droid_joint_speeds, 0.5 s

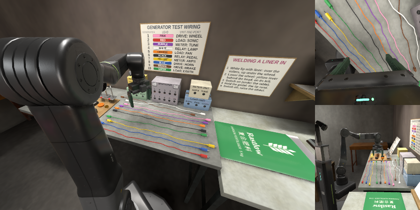R joints 41 18 73 0 89 -41, 351 -342 166, 0 0 -100, 0 -100 0, 110. Torso joints 240. Base. Head -42 34. Camera -104 -61 500, 61 -55 -57, -67 -74 0

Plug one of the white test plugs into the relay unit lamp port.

[0.14, -0.02, 0.04, 0.13, -0.18, -0.05, 0.36, 0.000, 0.000, 0.000, 0.000, 0.00, 0.00]
